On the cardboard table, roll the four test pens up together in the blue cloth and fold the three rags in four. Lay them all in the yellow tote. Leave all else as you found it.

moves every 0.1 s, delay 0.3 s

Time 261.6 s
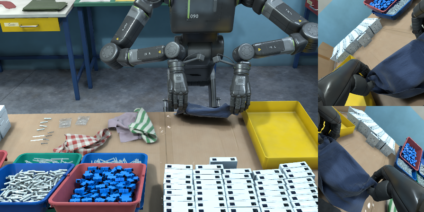C532 R521681543504600501505501400001t516543622i520559626m504558625r488553622l472555610e447652599 L571681535498600501521500598000t516456621i521440624m504442624r487445622l472443609e653625583

R511491501500503497500 L508491486500507501500
R511492501500504498500 L508491486500507501500
R513492501499504498500e513503492 L507492486500507501500
R514494501499504497500e513503493 L508493486500507502500
R514494501500504497500e514504495 L508494485500508502500
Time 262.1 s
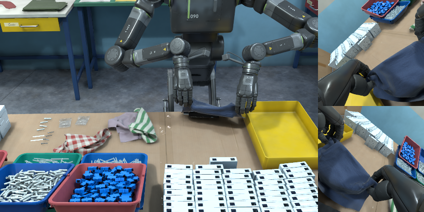C532 R527677543509600500497500400001t516543622i520559626m504558625r488553622l472555609e453654597 L576677527496600502533500594000t516456621i521440624m504442624r487445622l472443609e656620584

R514495501500505497500e515504496 L507494485501508501500
R514495501500505497500e516504496 L507494485501508501500
R514495501500504497500 L506494486500507501500
R513494500499504497500 L507494485500507501500
R514494501499504497500 L507494485500507502500
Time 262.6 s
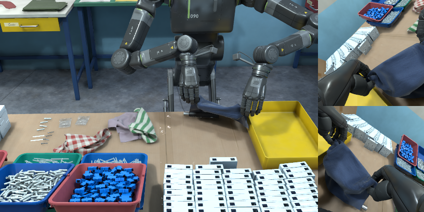C532 R535675543514599499489500401001t516543622i520559626m504558625r488553622l472555609e460656594 L580675519494600504546500589000t516456621i521440624m504442624r487445622l472443609e657616584

R510496501500503498500 L505495490500505501500
R504497501 L502497496
L499498500500501500500
hold
R499499501
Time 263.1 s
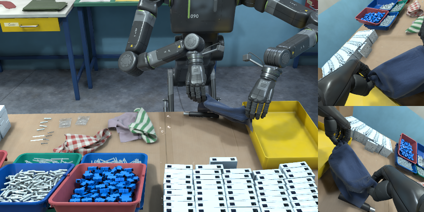C532 R540673543517599498484500401001t516543622i520559626m504558625r488553622l472554609e467657592 L582673514493600504553500585000t516456621i521440624m504442624r487445622l472443609e657614583

hold
hold
R499499501 L499499502
hold
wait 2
R499499501
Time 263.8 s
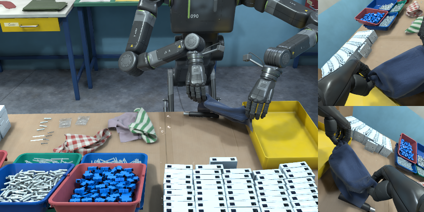C532 R540673543517599498485500401001t516543622i520559626m504558625r488553622l472554609e466657592 L582673514492600504554500584000t516456621i521440624m504442624r487445622l472443609e657614583

R498498501 L499497501
R496494497500499500500 L498493501500498499500
R493489493500498501500 L497488500500496499500
R491486490499498502500 L496486499500495499500e498492495
R490487489500497502500 L495487499500495499500
R489490489500497502500 L494489501500494499500
R487492488500496502500 L492492503500492498500
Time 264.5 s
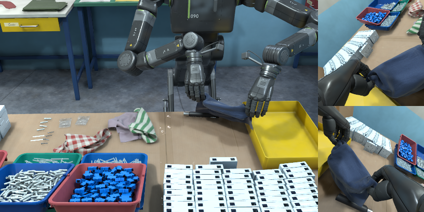C532 R537670541515599498487500401001t516543622i520559626m504558625r488553622l472554609e465656590 L581670513493600504550500587000t516456621i521440624m504442624r487445622l472443609e657612582

R485496487500495503500 L491495505499491498500
R484497486499495503500 L489497507499491498500
R483499486499495503500 L489499508499491498500
R483500486500494503500 L488500508499490498500
R483500485500494504500e485488498 L488500508499490498500
